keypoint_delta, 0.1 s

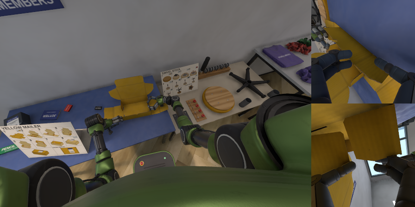R -71 824 455, -94 19 -28, 24 -20 -95, 33, tips 0 -22 127, 12 27 130, -12 28 131. L -275 833 304, 61 68 40, -63 72 -27, 43, tips 0 31 130, 12 -29 131, -12 -29 131. Base. Camera 903, 0 87 49, 100 0 0

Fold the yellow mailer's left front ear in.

R501511496498498508501498495t500494502i500500500m500500500 L499501501501500500501500500t500500500i500500500m500500500 B500500500
